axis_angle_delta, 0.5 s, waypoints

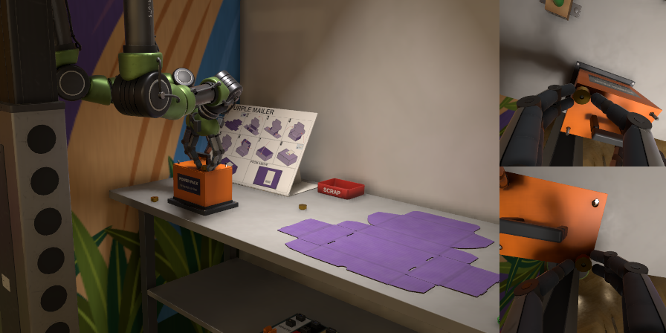R 383 -63 946, 0 -1 -100, 28 -96 1, 24, tips 0 -21 144, 12 20 147, -12 21 146. L 461 63 944, -1 1 -100, 25 -97 -1, 23, tips 0 21 144, 12 -19 146, -12 -20 146. Base. Camera -584 -1236 1285, 68 70 -22, 72 -70 1

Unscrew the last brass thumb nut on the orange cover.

right position: 0.1 0.1 0.1; rotation: 0.01 -0.01 -1.00 46.8; gripper: 1.4; thumb: 0.0 0.7 -0.1; index: 0.0 -0.7 -0.1; middle: 0.0 -0.6 -0.1
left position: 0.0 -0.1 0.1; rotation: -0.02 0.00 -1.00 46.9; gripper: 1.6; thumb: 0.0 -0.4 0.0; index: 0.0 0.5 -0.1; middle: 0.0 0.6 -0.1
base: 0.0 0.0 0.0
